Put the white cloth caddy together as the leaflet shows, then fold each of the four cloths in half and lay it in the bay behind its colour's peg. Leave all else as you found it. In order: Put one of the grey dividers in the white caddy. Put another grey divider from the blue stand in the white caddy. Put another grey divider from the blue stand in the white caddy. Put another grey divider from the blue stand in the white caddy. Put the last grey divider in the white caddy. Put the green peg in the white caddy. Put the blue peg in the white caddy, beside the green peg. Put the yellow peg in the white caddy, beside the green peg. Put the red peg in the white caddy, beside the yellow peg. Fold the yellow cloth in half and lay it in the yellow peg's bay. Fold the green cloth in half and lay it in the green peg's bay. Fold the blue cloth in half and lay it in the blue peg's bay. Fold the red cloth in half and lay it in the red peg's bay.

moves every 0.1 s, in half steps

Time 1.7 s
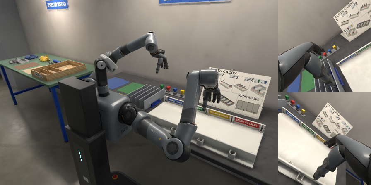C525 R588621463500600501561499579096t517487622i529606624m506607625r482607621e533635393 L535602560500600500439500421096t517513622i529394623m506393625r482393621e442584573

hold
E509499
E532497
E565495
E598493
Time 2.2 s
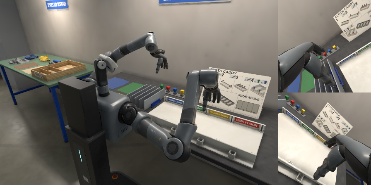C525 R588621463500600501561499579096t517487622i529606624m506607625r482607621e533635393 L535602560500600500439500421096t517513622i529394623m506393625r482393621e442584573

E621491
E633489
E629489
E612491
E583494
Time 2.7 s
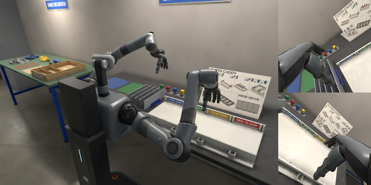C525 R588621463500600501561499579096t517487622i529606624m506607625r482607621e533635393 L535602560500600500439500421096t517513622i529394623m506393625r482393621e442584573

hold
hold
hold
hold
hold
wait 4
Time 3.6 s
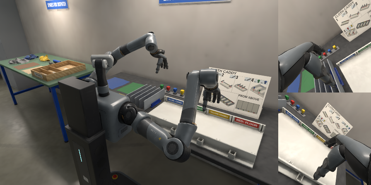C525 R588621463500600501561499579096t517487622i529606624m506607625r482607621e533635393 L535602560500600500439500421096t517513622i529394623m506393625r482393621e442584573

Re495496497 Le499494504
R500502500e491492495 L500502500e499488508
Re489490493 Le497486510
R498502500e489488493 Le497484510
Re487486492 Le497480510
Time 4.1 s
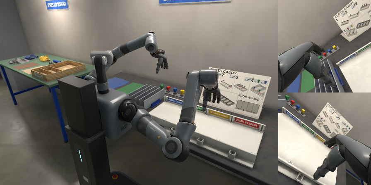C525 R588621464500600501561500579096t517487622i529606624m506607625r482607621e531633392 L535602560500600500439500421096t517513622i529394623m506393625r482393621e441581575

Re485482492 Le495478511
Re485482492 Le498476512
Re483480492 Le498476512
Re481478493 Le498476512
R498500500e481478493 Le497474510
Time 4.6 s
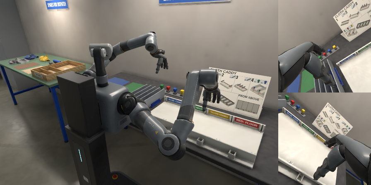C525 R588621463500600501561500579096t517487622i529606623m506607625r482607621e526628390 L535602560500600500439500421096t517513622i529394623m506393625r482393621e441574578

Re481478493 Le497474510
Re483476494 Le499476510
R500498500e483478494 Le499478508
Re485480496 Le499480506
Re487482496 L500498500e499482506
